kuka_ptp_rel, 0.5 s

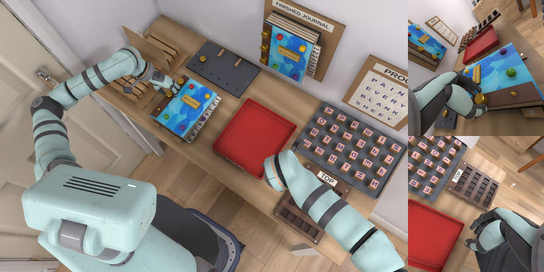R joints 104 79 -89 133 -102 82 -17, 391 -156 168, 28 65 -71, -28 -65 -70, 19, tips 12 24 104, 20 55 105, 5 56 105. L joints 38 68 -28 101 116 -77 -14, 485 281 65, -1 1 -100, -45 89 1, 25, tips 12 -21 104, 21 -59 105, 5 -58 105. Torso joints 243. Base. Camera 163 -223 1029, 24 29 -92, 54 -83 -12

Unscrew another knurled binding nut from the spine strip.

R: PTP_REL {A1 0.10, A2 0.08, A3 0.06, A4 0.24, A5 -0.02, A6 0.05, A7 0.18}
R: GRIP(19.8)
L: PTP_REL {A1 17.21, A2 -9.87, A3 -11.34, A4 -22.33, A5 30.95, A6 -42.29, A7 -32.87}
L: GRIP(16.9)
L: SET_thumb({thumb_x -0.2, thumb_y -5.2, thumb_z 0.4})
L: SET_index({index_x 0.1, index_y 5.4, index_z 0.0})
L: SET_middle({middle_x 0.0, middle_y 2.6, middle_z 1.1})
